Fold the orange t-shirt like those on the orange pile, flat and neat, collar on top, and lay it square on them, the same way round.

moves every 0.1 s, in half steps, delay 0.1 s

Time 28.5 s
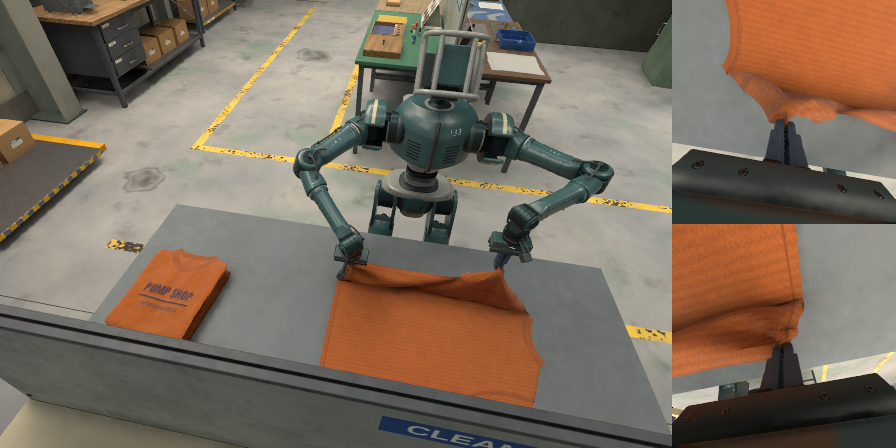C545 R519757460507590542402499519004e480677495 L636729437500600500402500519003e701666474

R504512522e493500507 L507520539
R505512519 L508522537
R505518519 L507526531
R502516514 L504524522
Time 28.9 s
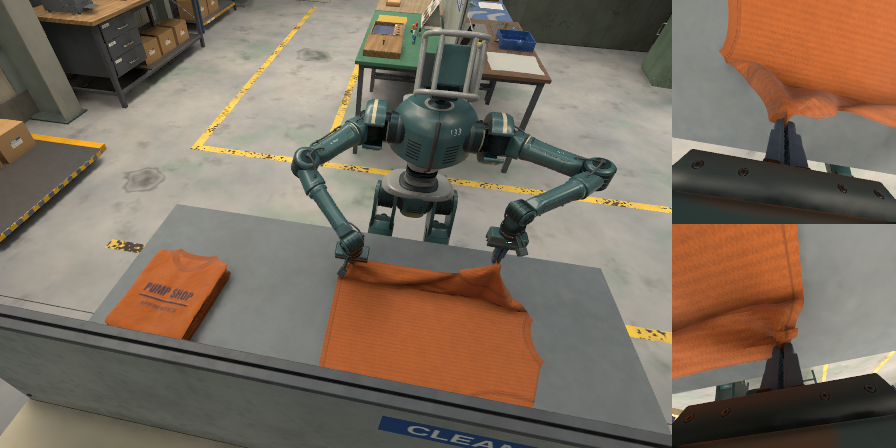C545 R520760464507590542402499518004e478678496 L638734445500600500402500519003e704668478

R501512506 L502522514
R500510502502500500500 L500520502
R499508496 L498518490
R498506490504500499500 L496516478
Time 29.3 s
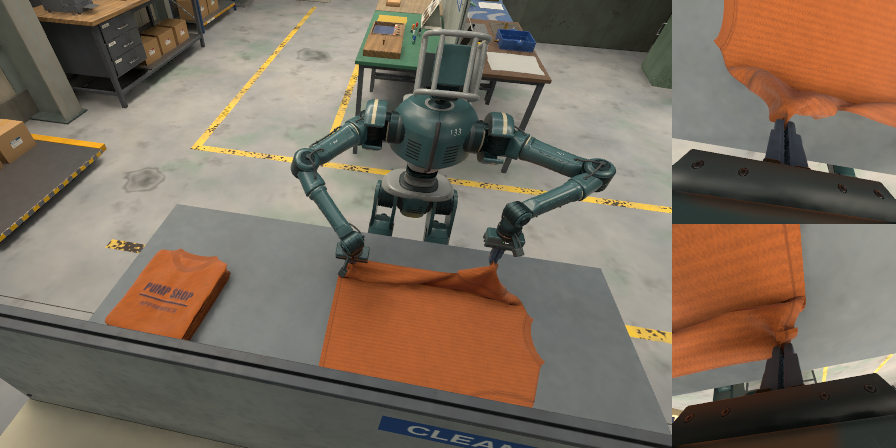C545 R521762466507590543402499518004e479679496 L638739447500600500402500519003e704669478

R497504484 L495516470
R497504482502500500500 L492516465
R497504482502500500500 L491516461
R497504482504500499500 L493516461
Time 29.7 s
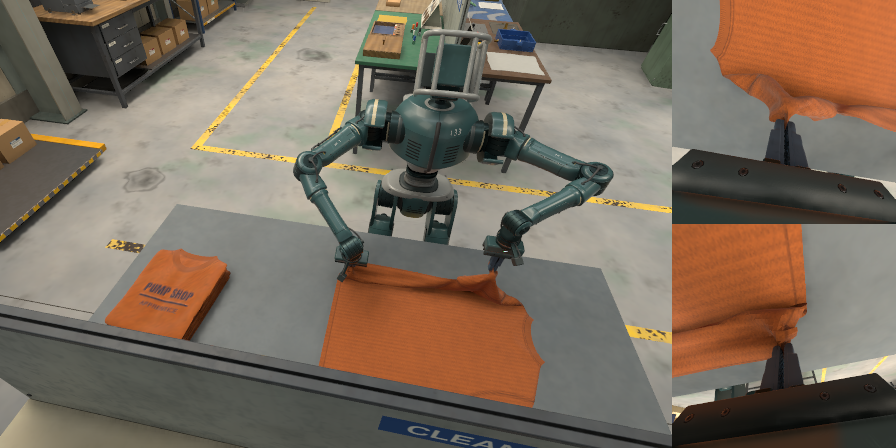C545 R520763462508589545402499519004e481681494 L637742440500600501402500519003e700671474

R497506482504500499500 L493518463
R497508484504500499500 L492522467
R498508486 L495524468
R498508488502500500500 L495526468
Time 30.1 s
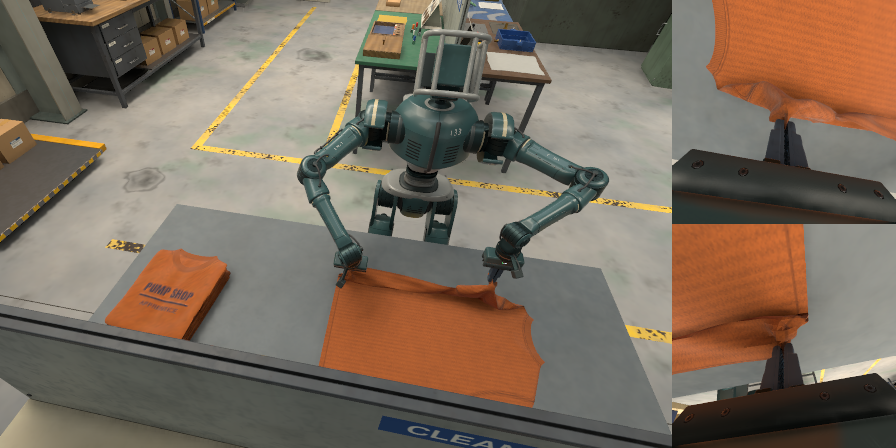C545 R519765458509588548402499519004e485683491 L635747432500600501402500519003e696673470

R498510488504500499500 L495528468
R498512488 L494532467
R498512488504500499500 L492534467
R496512489 L493536469
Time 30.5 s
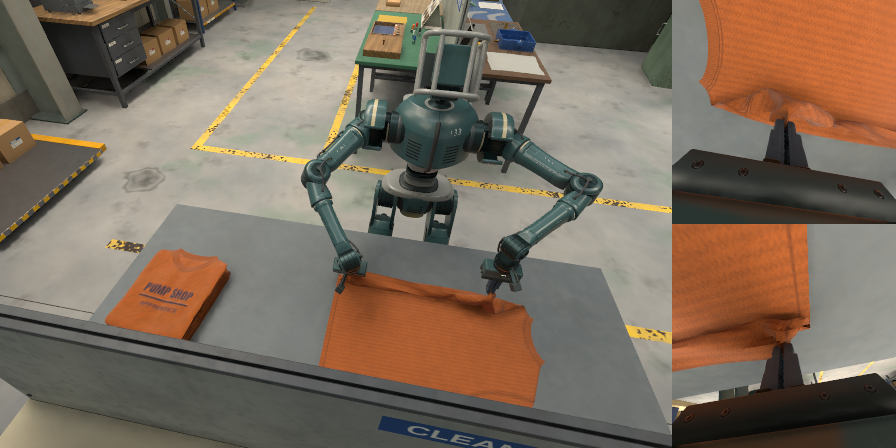C545 R519767456509586550402499519004e488685489 L634754425500600501402500519003e690677466

R498514488502500500500 L494536467
R498516488504500499500 L494538467
R498514488 L493538469498500500500
R499508494 L497524480
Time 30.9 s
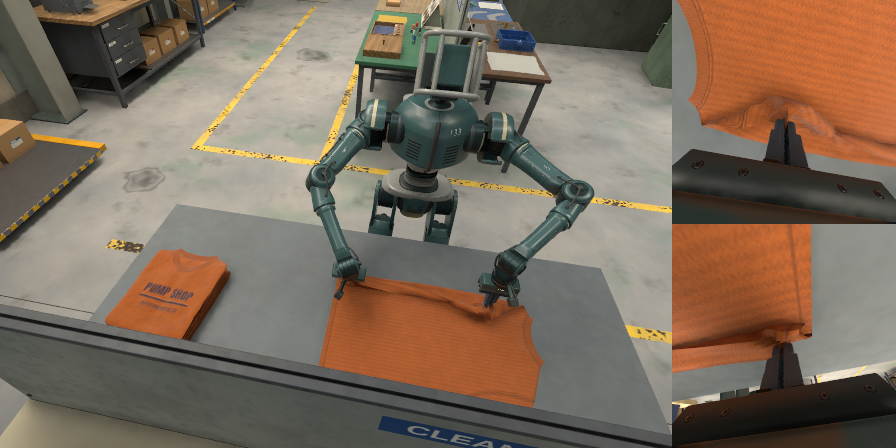C545 R518770453510585552402500519004e493689487 L632762417500600501402500519003e684681463

R500502498
hold
hold
hold
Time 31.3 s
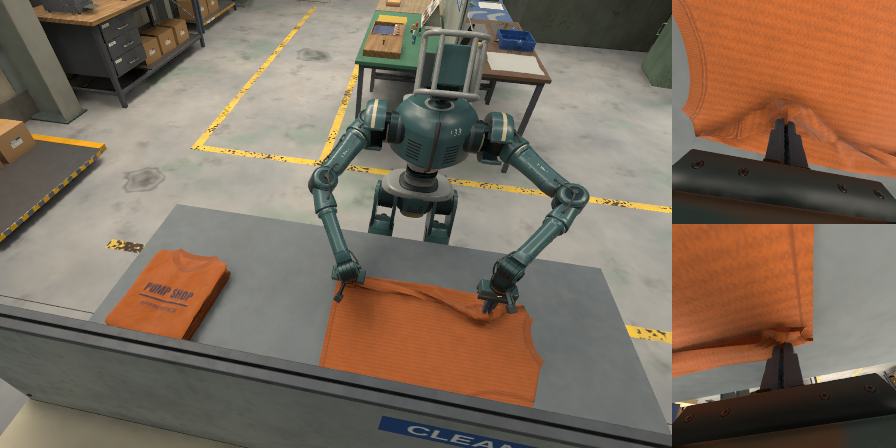C545 R518771453510585552402500519004e493689486 L632764416500600500402500519003e684682463

hold
hold
R499506494 L498512488
R498512488498498500500 L494522475
R498514486 L493526471
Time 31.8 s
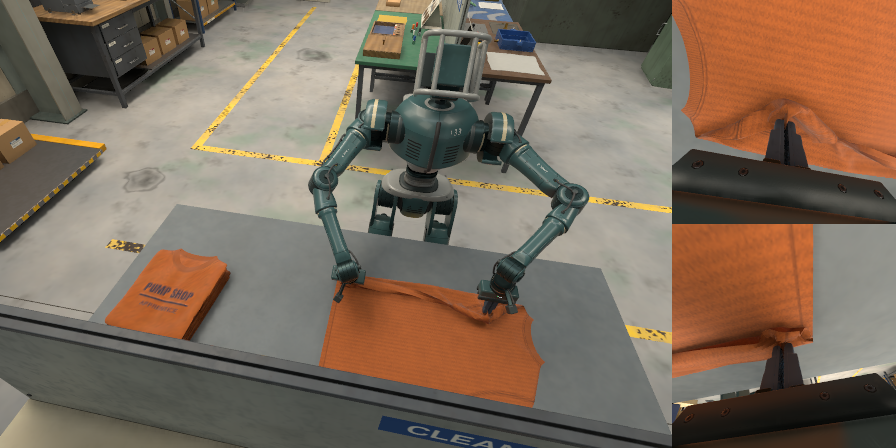C545 R518772452510585552402500519004e494690486 L632766414500600500402500519003e681683461

R498512486496500501500 L495524472
R498510486 L495520472
R498508486496500501500 L495516472
R498506486 L494516475
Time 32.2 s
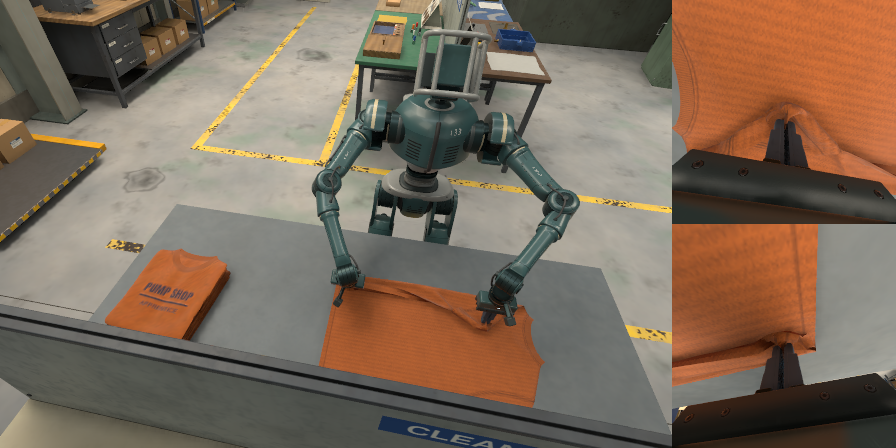C545 R517774449509586550402500519004e497691485 L631770408500600501402500519003e675687459

R498504486496500501500 L494514477
R498502488496500501500 L496512476
R498502488496500501500 L496510476
R498504486496500501500 L496510478
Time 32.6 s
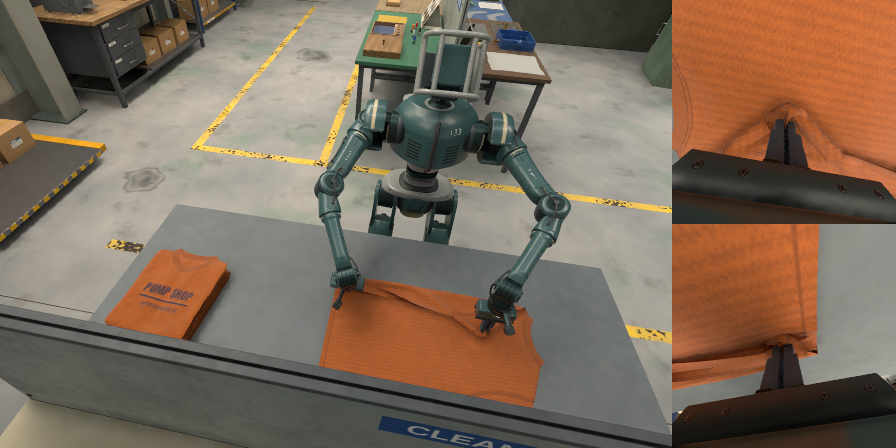C545 R517775446509587548402500519004e499692484 L630773402500600501402500519003e668690458

R498504486496500501500 L496508478
R498502488496500501500 L496506478498500500500
R498502490 L497504480
R499500494498500500500 L498504488
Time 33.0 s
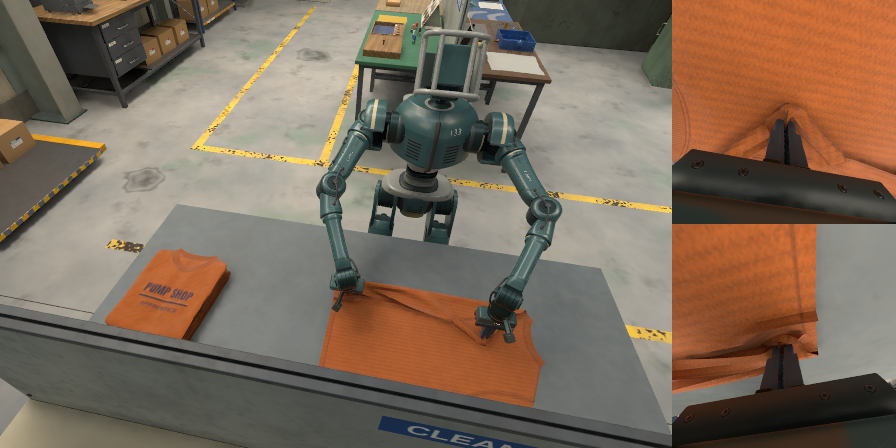C545 R516775443508589545402500519004e500692483 L629775397500600500402500519003e663691457

R500500498
L500500500
hold
hold
hold
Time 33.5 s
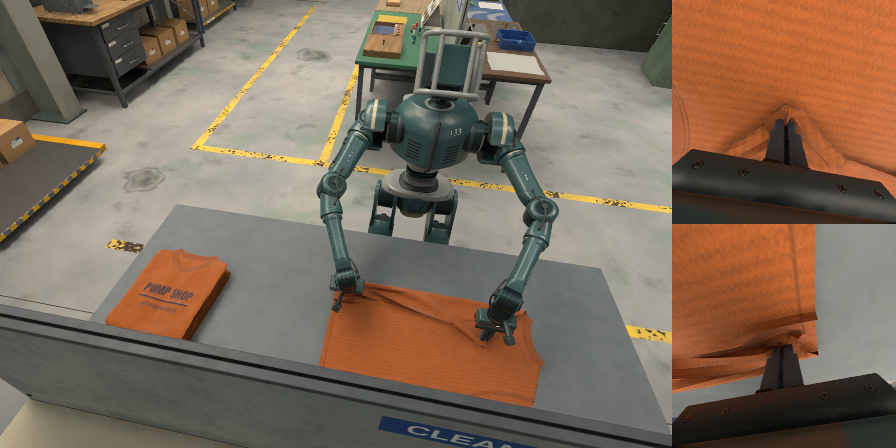C545 R516775443508589545402500519004e500692483 L628775397500600500402500519003e662692457

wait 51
R501498504498500500500 L502492512
R501494508 L504482524
R502492510496500501500 L507476527
R502492510 L507472529502500500500
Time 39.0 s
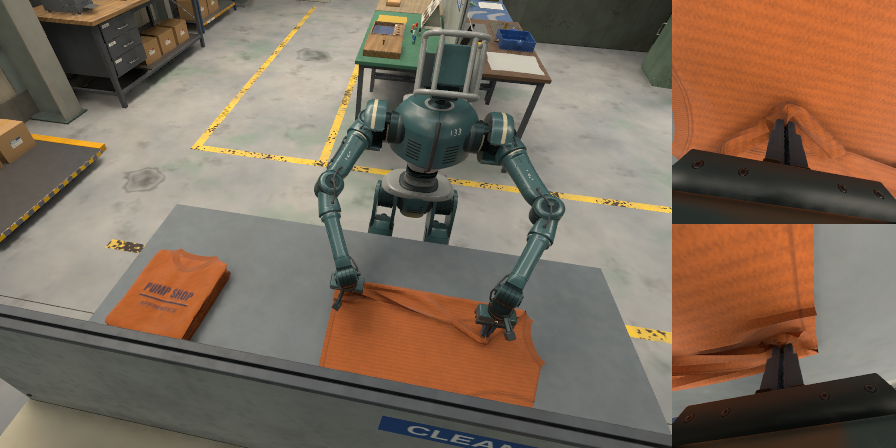C545 R517774444508590543402500519004e497690485 L629772401500600499402500519003e669689458

R502490512496500501500 L505472532
R502488514 L506472533
R502488514498500498500 L508468535
R502488514496500499500 L508466535
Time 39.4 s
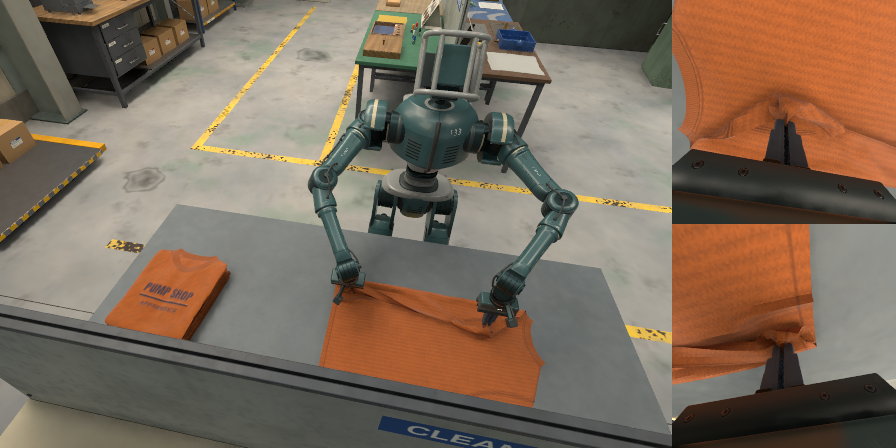C545 R517772447508591541402500518004e492687487 L631765408500600500402500519003e678684460

R502486514494500501500 L508464537
R501484516494500501500 L509462539
R501484516494500501500e476476512 L509458541e535470516
R501484518494500501500 L508454545
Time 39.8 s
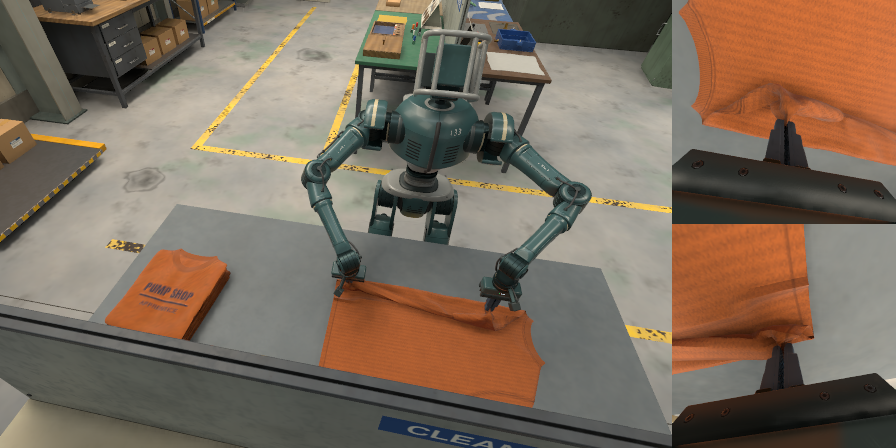C545 R517769450507593536402500518004e486683490 L633757417500600500402500519003e686678463

R501482518494500501500 L508454547
R503482518492500501500 L510456545
R503482520492500501500 L510458545
R501480520492500501500 L510458545
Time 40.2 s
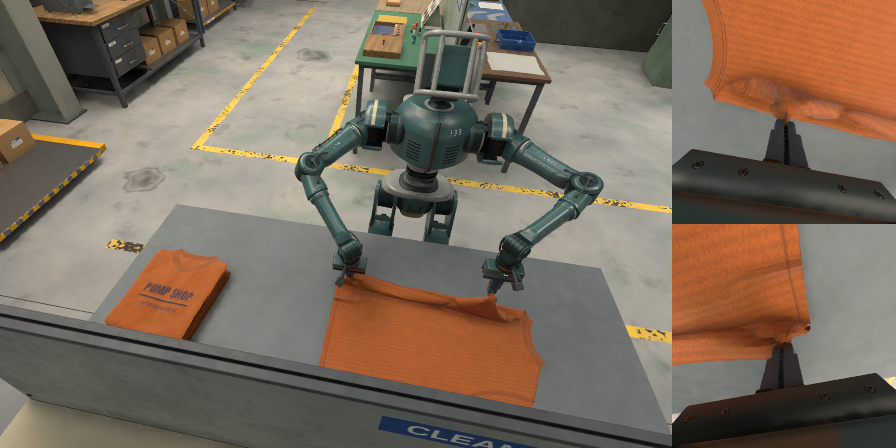C545 R518765454506595531402500519004e480679494 L635747427500600500402500519003e694673469

R500480522492500501500 L510458545
R502482522492500501500 L510460545
R502486524492500501500 L510468545
R502490524492500501500 L510480545
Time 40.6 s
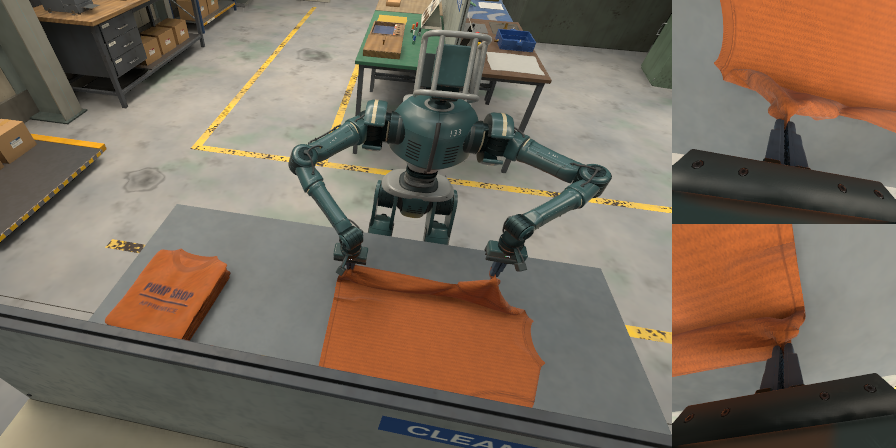C545 R518761460505597524402500518004e475675499 L637738437500600500402500519003e701670474

R502498524492500501500 L510496547
R502506524492500501500 L510512547
R502510524492500501500 L511526549
R504512524494500501500 L511532549e518506519
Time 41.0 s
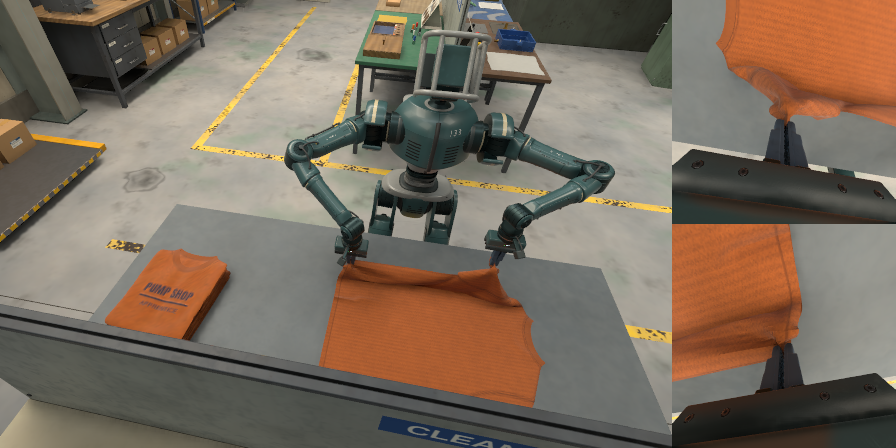C545 R519761465503598518402500519004e472674504 L639740448500600500402500519003e706671479

R504516524494500501500 L511536549e516506520
R502516524492500501500 L511538549
R502516524492500501500 L513542551502500500500
R502518524492500501500 L511542551
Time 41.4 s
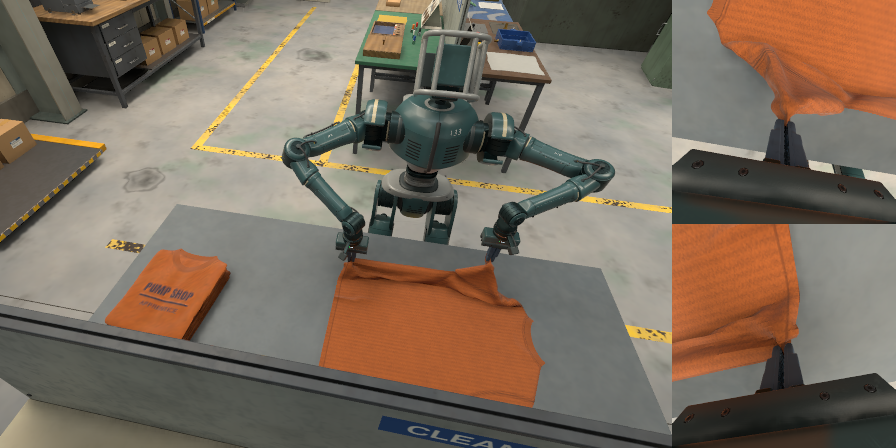C545 R520765470502599513402500519004e470675507 L641749459500600500402500519003e709673484

R502520524494500501500 L511546551
R502518524494498501500 L511548551
R502518522492500501500 L511546549
R501518520492500501500 L510544545
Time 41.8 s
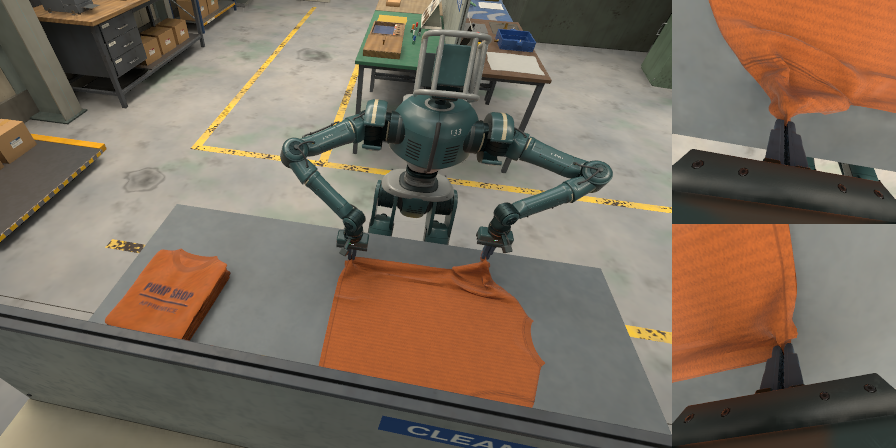C545 R520769475501600507402500518004e468677510 L644759470500600501402500519003e712678488

R501518520494500501500 L508544545
R501518520496500501500 L510542543
R501518518496500501500 L509538541
R503516516496500501500 L509536539
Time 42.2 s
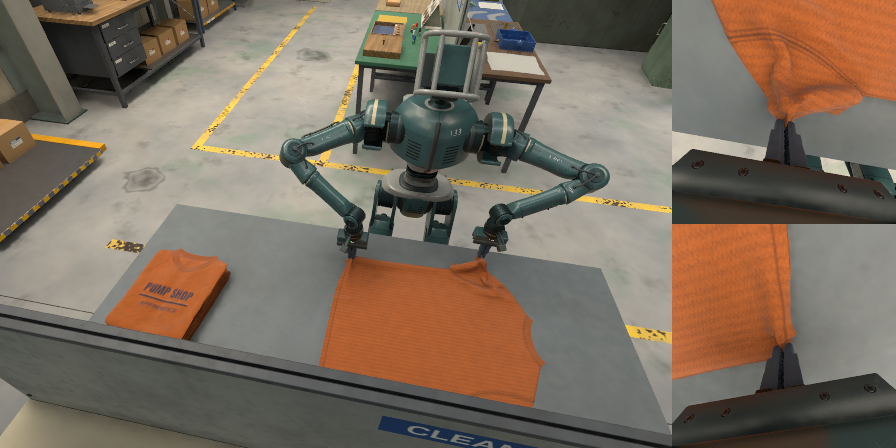C545 R520773479500600503402500518004e467679512 L646768480500600501402500519003e713681490

R503514516496500501500 L508534533
R501512516496500501500e499504504 L505530530
R500510512e498500502 L504524524
R502510510e498504502 L505518519
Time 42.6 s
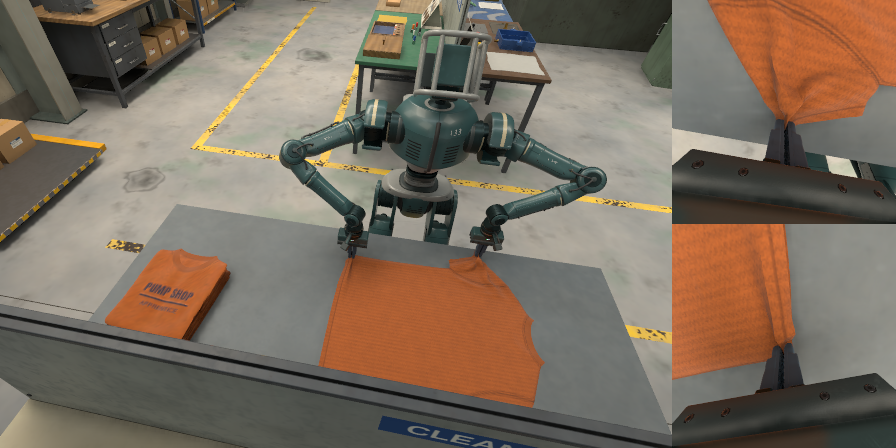C545 R521776483500600500402500518004e466680513 L647775486500600501402500519003e713684491

R500510510500500500500e500504502 L503516516e497506496
R499506508 L502512512e497502494
hold
L500502502
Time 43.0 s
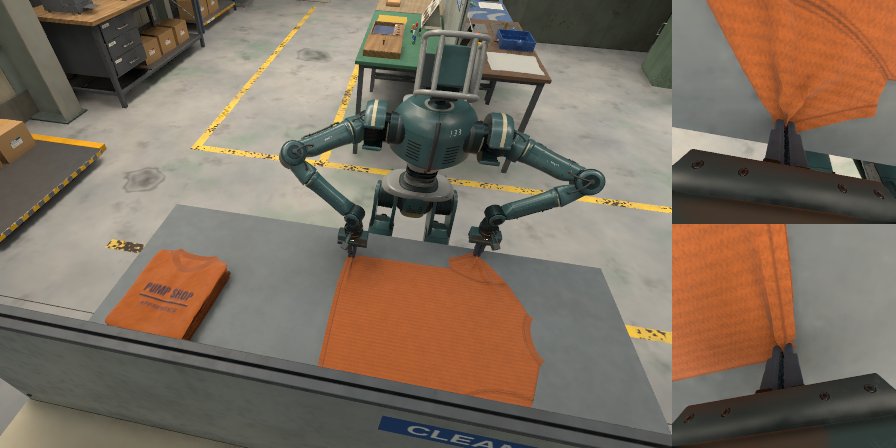C545 R521778484500600500402500518004e466681513 L648778489500600501402500519003e712685491

hold
hold
R500500500500500500538 L502500500500500500539
hold
hold
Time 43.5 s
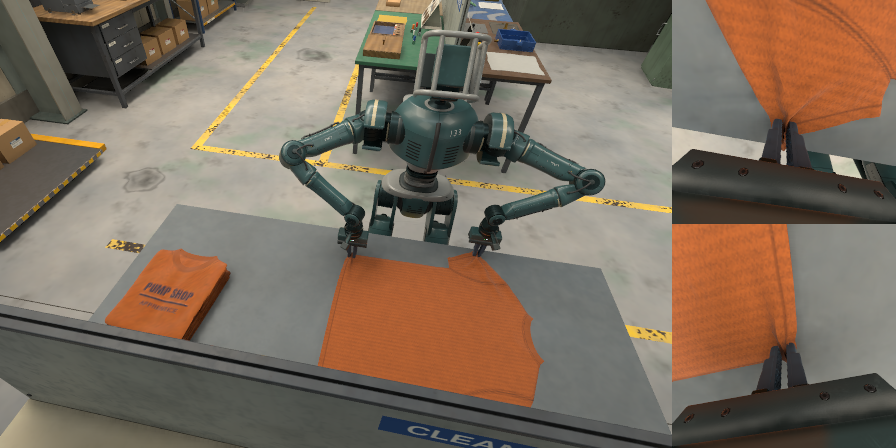C545 R521778484500600500402500518018e466681513 L648778489500600501402500519017e712685491

L500500498
hold
L498500498498500500500
hold
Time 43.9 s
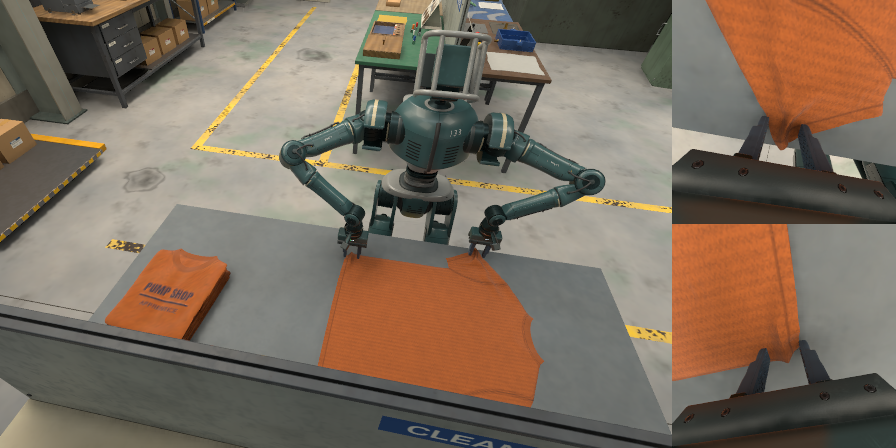C545 R521778484500600500402500518042e466681513 L648778489500600500402500519042e712685491

R500498500 L500498500
R500490500 L500488500
R500478500 L500478498
R500472500 L499474496
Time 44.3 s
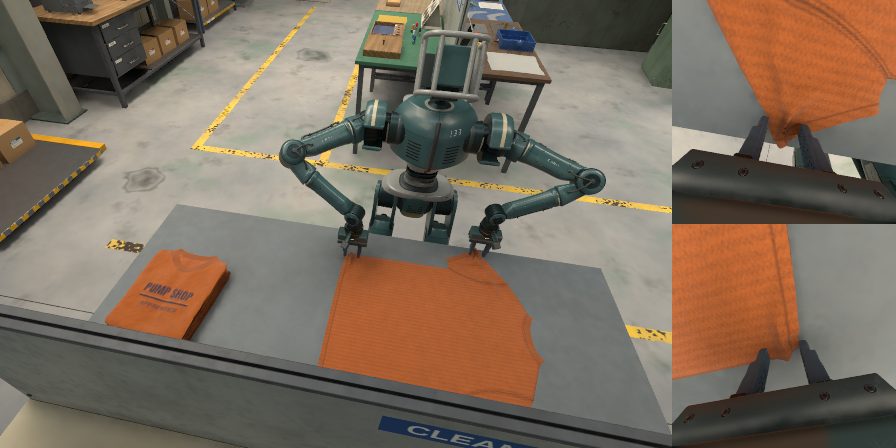C545 R521775484500600500402500518042e466680514 L647775488500600500402500519042e713684492

R500474500500502500500 L500474498500498500500
R500482500500514500500 L502482498500486500500
R498492500500528500500 L502492500500472498500
R498496502500534500500 L502496500502466498500
